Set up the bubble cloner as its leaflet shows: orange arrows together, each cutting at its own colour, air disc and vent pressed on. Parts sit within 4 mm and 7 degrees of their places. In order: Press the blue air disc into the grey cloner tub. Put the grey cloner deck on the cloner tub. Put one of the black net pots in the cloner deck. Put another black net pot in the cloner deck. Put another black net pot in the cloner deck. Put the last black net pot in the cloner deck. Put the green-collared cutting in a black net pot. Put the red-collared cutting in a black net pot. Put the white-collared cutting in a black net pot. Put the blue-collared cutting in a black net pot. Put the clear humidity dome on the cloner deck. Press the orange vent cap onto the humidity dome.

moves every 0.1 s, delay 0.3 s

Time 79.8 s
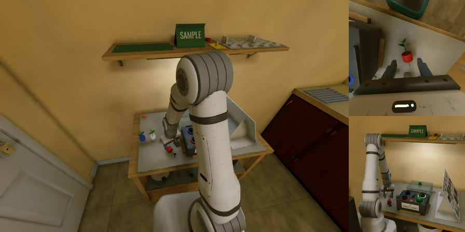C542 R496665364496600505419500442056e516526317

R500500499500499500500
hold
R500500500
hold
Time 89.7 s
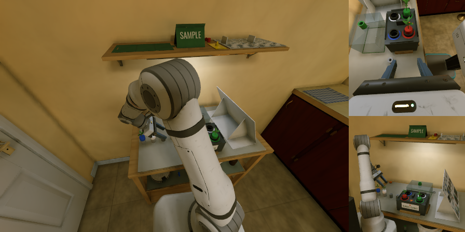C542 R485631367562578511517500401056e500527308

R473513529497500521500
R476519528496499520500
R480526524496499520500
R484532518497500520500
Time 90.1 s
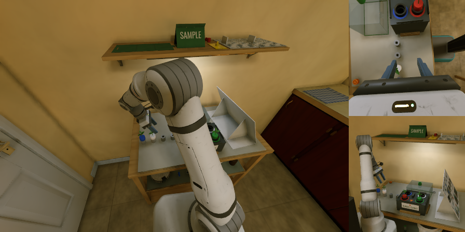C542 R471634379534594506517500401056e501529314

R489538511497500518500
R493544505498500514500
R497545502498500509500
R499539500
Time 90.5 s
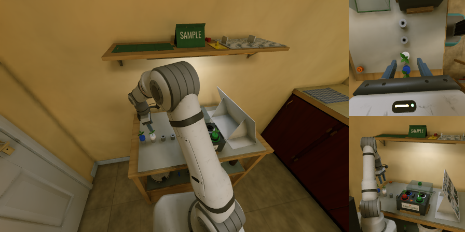C542 R465644386511599502517500401056e501533322

R500527499500500502500
R500513499
hold
hold
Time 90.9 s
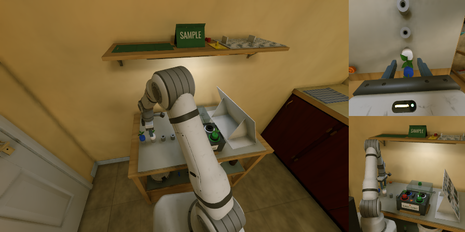C542 R464660387500600500517500401056e499539329

hold
R501507500500500500494
R503513500
R503516500500500500494
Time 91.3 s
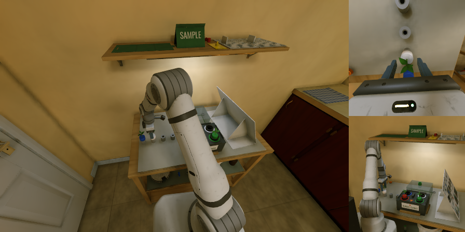C542 R464662387500600500517500401056e499539329

R501512500500500500494
R500507500500500500494
R500503500500500500494
R500500500500500500494
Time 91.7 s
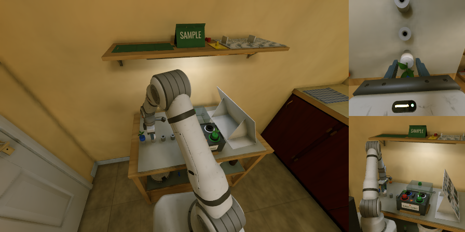C542 R464667387500600500517500401044e498541332

R501500499500500500494
hold
R500494500
R500483500
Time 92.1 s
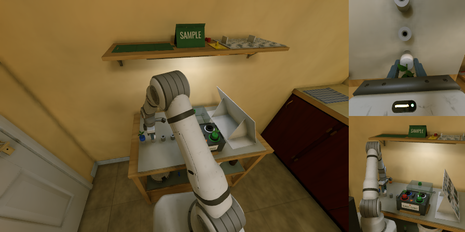C542 R464668387500600500517500401035e498542332

R503468500500502500500
R510455500500504500500
R522452501500507500500
R536457503500508500500
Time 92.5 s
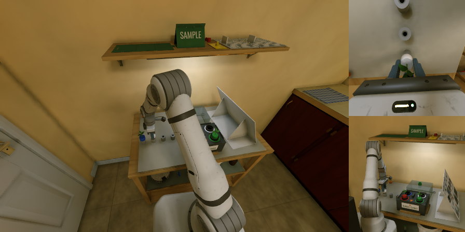C542 R465660387500600500515500401033e500539329

R546466504500509500500
R552473504500510499500
R555478504499510499500
R557482504499509500500
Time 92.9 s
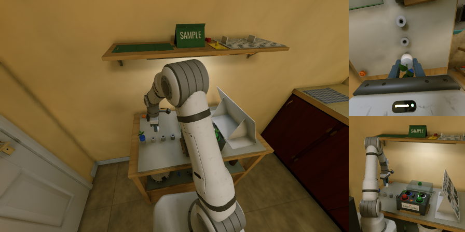C542 R477645388499600501506501400033e510530321

R558486505500509500500
R559488504500510499500
R558490504500510499500
R559491505500509499500
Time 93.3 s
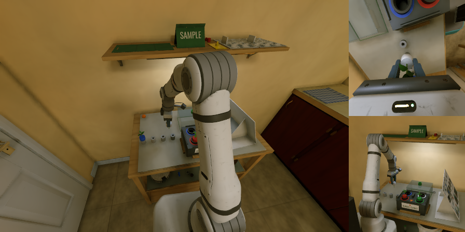C542 R499637390499600500493500400033e521525316

R559494505500509499500
R559495504500509499500
R559497504500510500500
R560499504500510500500
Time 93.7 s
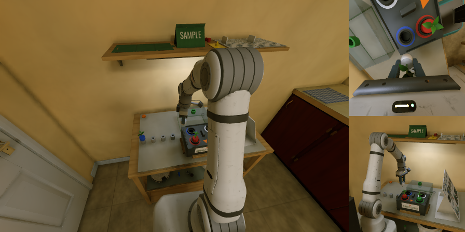C542 R523634391500600500479500402033e530523314

R559501505500510499500
R559504505500509499500
R551507504500508499500
R539511503500506500500
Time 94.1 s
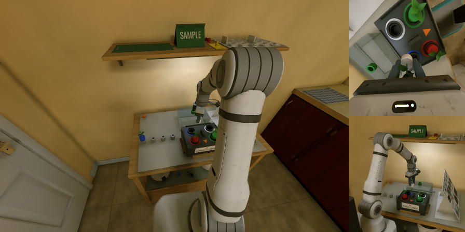C542 R546633392499600500466500406033e539523315

R523510502500504499500
R510506501
hold
hold
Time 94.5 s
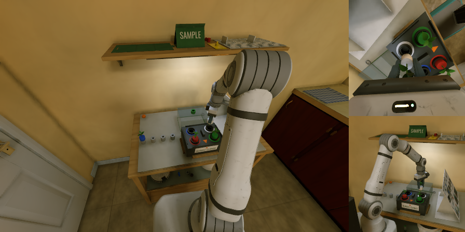C542 R563637393499600500458500409033e545525318

hold
hold
R500510500
R500521500
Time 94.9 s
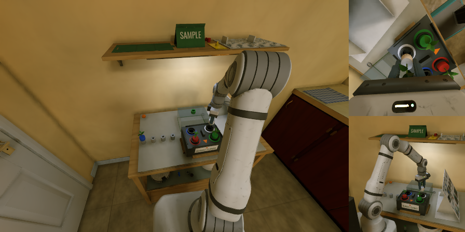C542 R563637393500600500458500409033e546526319

R500530500
R499529501
R499524500
R500517500
hold
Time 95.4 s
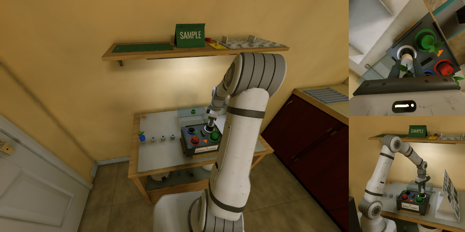C542 R563646394500600500458500409033e547529324

R500502500
hold
hold
hold
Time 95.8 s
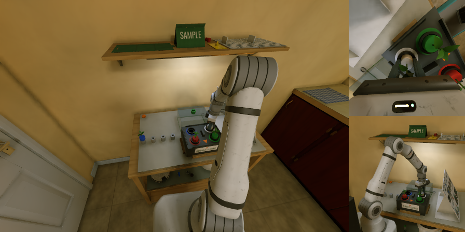C542 R563652394500600500458500409033e547530326

R500500500500500501523
hold
hold
hold
hold
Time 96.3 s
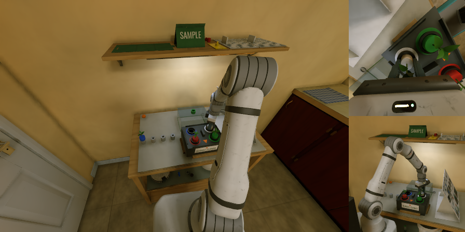C542 R563652394500600500458500409033e547530327

hold
hold
hold
R500494499
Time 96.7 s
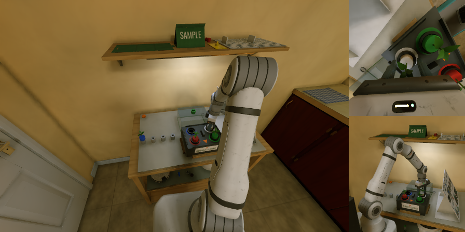C542 R563652394499600500458500409056e547530327

R500484499
R500469499
R500457500
R494455499500499500500
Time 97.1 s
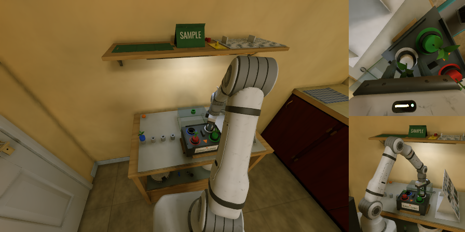C542 R563650393499600500458500409056e547529325

R483464498500497500500
R468476497500495500500
R455487496500494500500
R446495495500494500500
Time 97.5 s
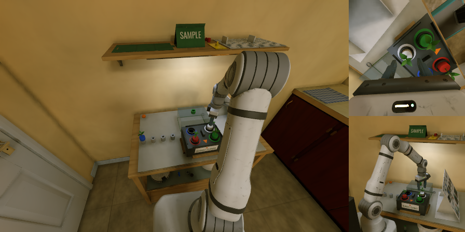C542 R562635394500600500458500409056e544524317

R443499495500493500500
R442502495500493500500
R443503495500493500500
R443505495500493501500
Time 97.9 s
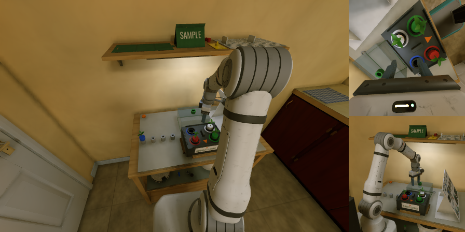C542 R544630392500600500466500406056e537522313

R443506495500493501500
R443507495500493501500
R443508495500493500500
R444509495500493500500
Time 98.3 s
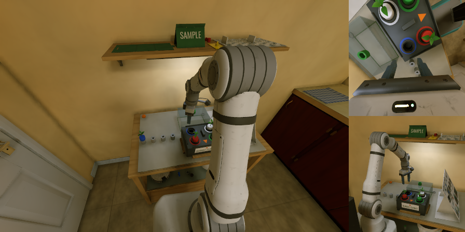C542 R521631390500600500475500403056e529522313

R444509495500493501500
R444509495500493501500
R444510495500493501500
R444512495500493500500
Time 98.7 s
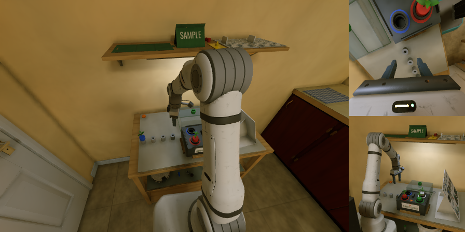C542 R498635389501600500485501401056e520524315

R444513495500492501500
R444514495500493501500
R445514495500493501500
R448516496500493500500
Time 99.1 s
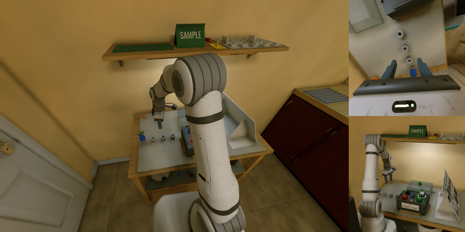C542 R476639387501600500495500400056e509528319

R452519496500493500500
R464524497500495501500
R480531498500497501500
R494534500
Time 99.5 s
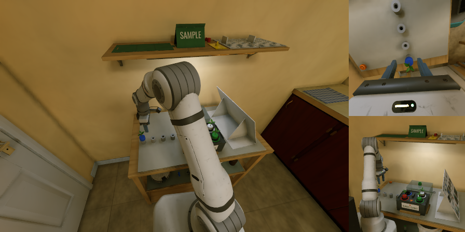C542 R454645386501600500505500400056e497535323

R500533500
R500524500
R500512500
hold
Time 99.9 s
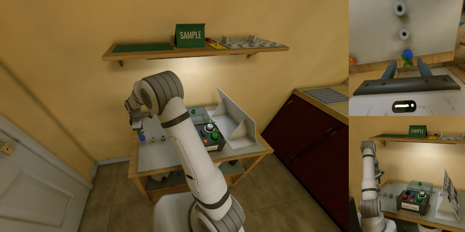C542 R447657385500600500509500400056e491542327

hold
hold
hold
R500506499500500500494
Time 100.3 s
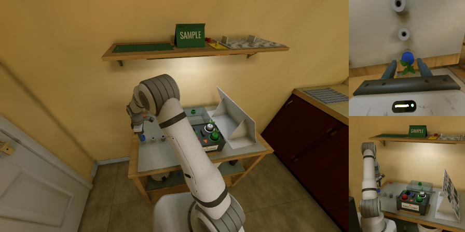C542 R447662385500600500508500400056e491543329

R499513498
R499516498
R500513499500500500494
R500507499
R500502499500500500494
R500500500
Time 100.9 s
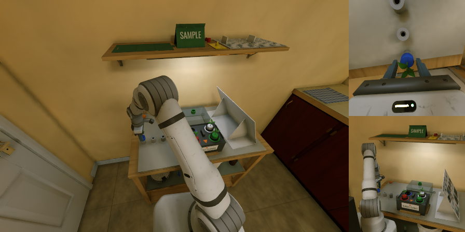C542 R447667385500600500509500400046e489546330

R500500500500500500494
R501500500
hold
R500494500
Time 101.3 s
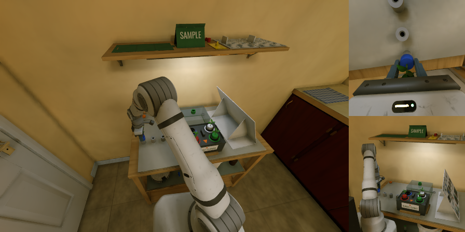C542 R447668385500600500509500400038e489546330

R500484500
R503472500500502500500
R510463500500504500500
R523461501500506500500
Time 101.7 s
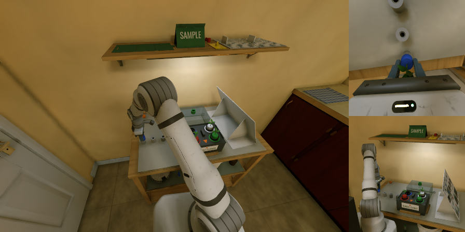C542 R447667384500600500509500400034e490545329

R537465502500509500500
R547471503500510500500
R552476503500511500500
R553480503500511500500
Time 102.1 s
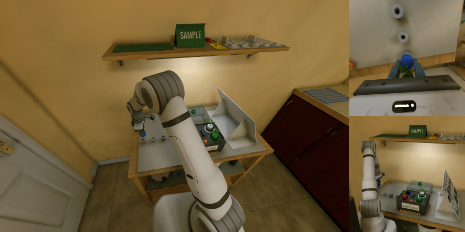C542 R453653385500600500502500400034e498536324

R554483503500511500500
R555484503500511499500
R555485503499511499500
R556487503499511499500
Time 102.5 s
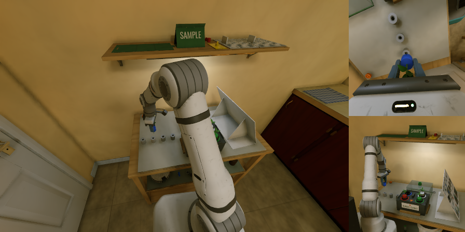C542 R473644386499600501487501401034e510528319

R556489503500511500500
R556490503500511500500
R556491503500510499500
R556493503500510499500
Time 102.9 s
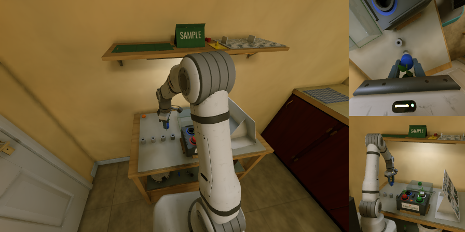C542 R495638387500600500472500404034e521524315

R557496503500511499500
R550501502500510500500
R537506502500508499500
R522508502500505499500
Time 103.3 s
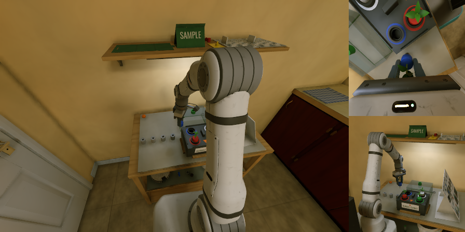C542 R520635387500600500457500410034e530522312

hold
hold
hold
hold
